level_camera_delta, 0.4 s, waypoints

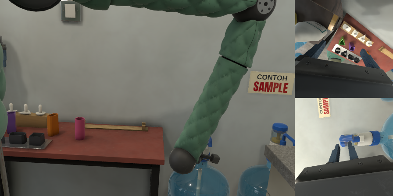R 227 387 996, 47 -6 88, 13 99 0, 26. L -662 180 1187, 0 100 0, 95 0 30, 110. Camera 1238, 1 24 97, 100 -5 0

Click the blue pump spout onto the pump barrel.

R437501486500500500537 L499500500
